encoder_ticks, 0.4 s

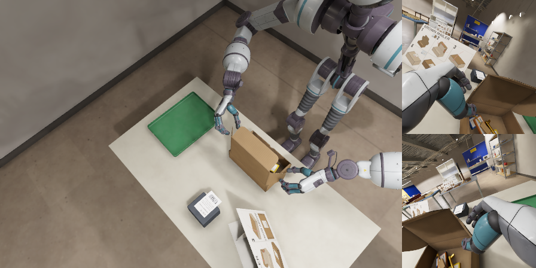R joints 13 50 -18 123 42 -35 73, 589 -168 971, 21 80 -56, 97 -25 1, 42, tips 21 26 153, 30 89 154, 6 89 155. L joints 64 73 -83 123 0 -20 137, 590 184 976, 19 -80 -58, -97 -22 -1, 43, tips 21 -26 153, 30 -90 154, 6 -90 154. Torso joints 539. Base. Camera 1093 351 2291, -25 -41 -88, -74 67 -10
2194,2612,1845,3452,2528,1648,2876,42,21,26,153,30,89,154,6,89,155,2777,2881,1103,3447,2052,1825,3605,43,21,-26,153,30,-90,154,6,-90,154,539,0,0,2048

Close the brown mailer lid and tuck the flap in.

2311,2715,1726,3371,2811,1746,2663,43,21,27,153,30,89,154,6,89,155,2991,2874,896,3361,2215,2002,3457,43,21,-27,153,30,-90,154,6,-90,154,539,0,0,2048
